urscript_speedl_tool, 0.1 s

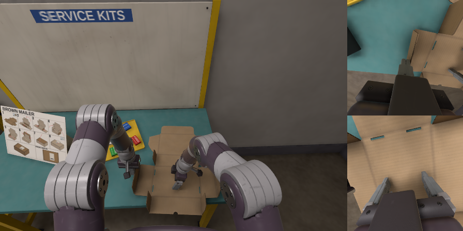R 10 877 412, -27 96 1, 3 0 100, 87. L -206 800 414, -1 100 -1, 100 1 -4, 0. Base. Camera 895, 0 70 72, 100 0 0

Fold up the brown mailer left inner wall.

speedl(in_tool([0.000, 0.000, 0.000, 0.00, 0.00, 0.00]), a=5) # right
rq_move(19) # right
speedl(in_tool([-0.003, 0.147, -0.089, 0.00, 0.00, 0.00]), a=5) # left
rq_move(241) # left
set_base([0.000, 0.000, 0.00])
